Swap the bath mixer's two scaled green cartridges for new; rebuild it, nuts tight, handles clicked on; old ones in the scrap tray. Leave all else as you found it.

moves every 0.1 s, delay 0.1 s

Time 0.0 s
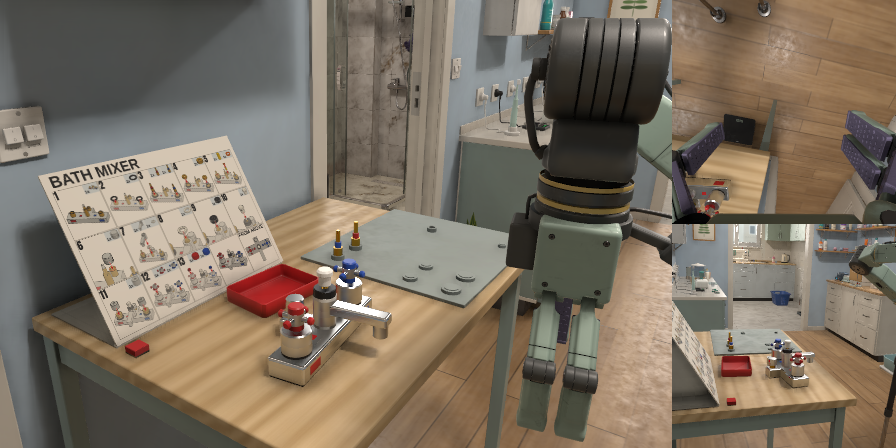C519 R544568347500600500462500407120e583518428

hold
B504498500
B514494500
B528488500
B540482500
B548478500
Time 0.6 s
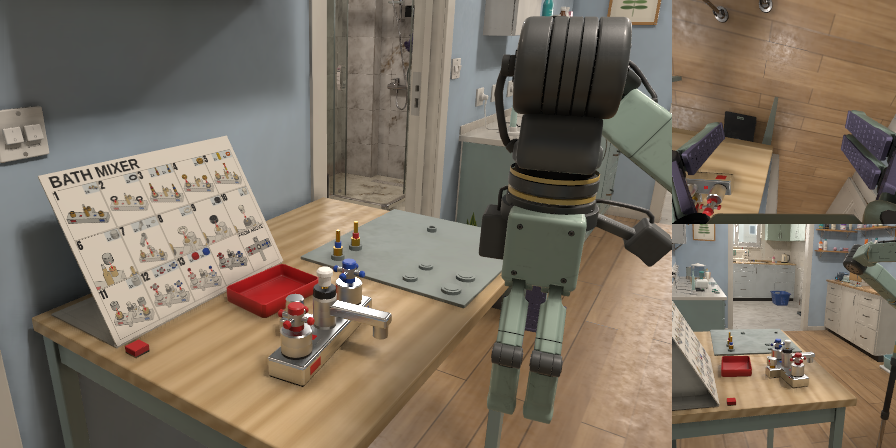C519 R536568356500600500462500407120e575518437

B551477500
B551478500
B546480500
B537483500
B524489500
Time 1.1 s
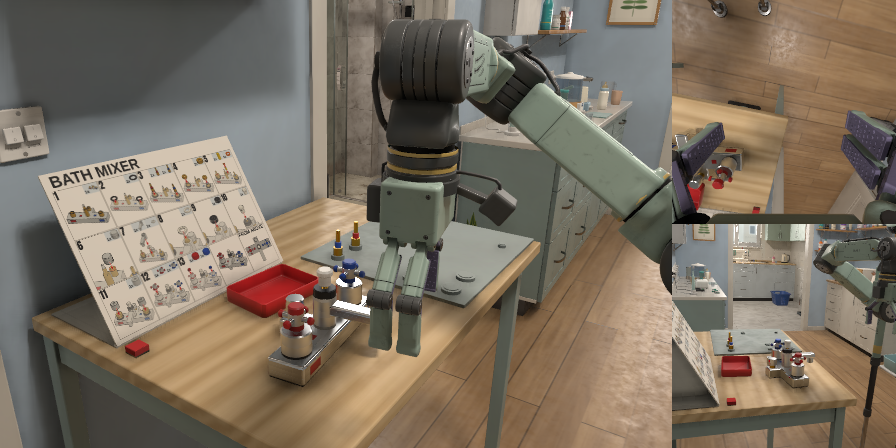C519 R516568377500600500462500407120e555518457

B511495500
hold
hold
hold
hold
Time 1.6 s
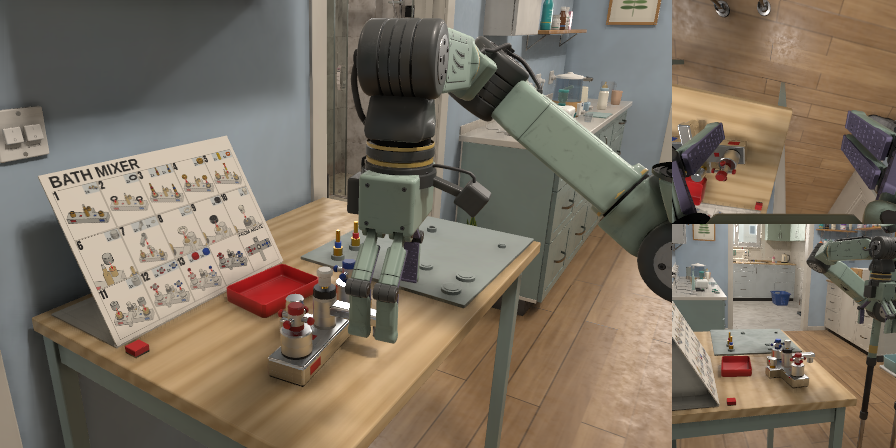C519 R514568378500600500462500407120e553518459

hold
hold
R494502511500500500460e494515508
R488505522500501500460e489531517
R482508533500502500460e493533521
R478509539500502500460e503522522
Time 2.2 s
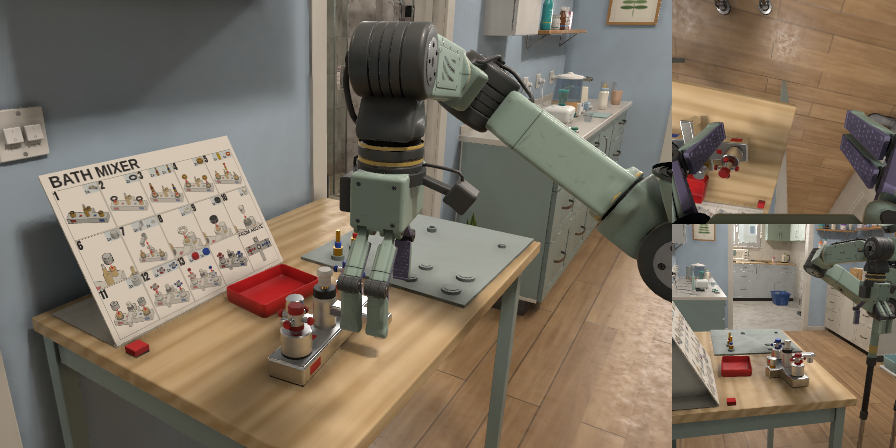C519 R509570387500600500461500408109e550528465

R476509543500502500500
R477509543
R477510542501502500500
R476511543
R477511542500502500500e511503513
